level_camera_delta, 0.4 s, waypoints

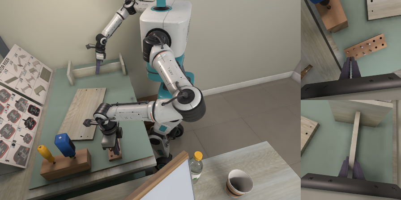R -442 735 1110, -34 94 -9, -27 0 96, 16. L -181 705 404, 0 100 0, -1 0 100, 6. Base. Camera 1534, -3 69 72, 100 4 0

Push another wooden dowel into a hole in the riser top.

R500501500500500500484 L458426515500500500494 B500500500
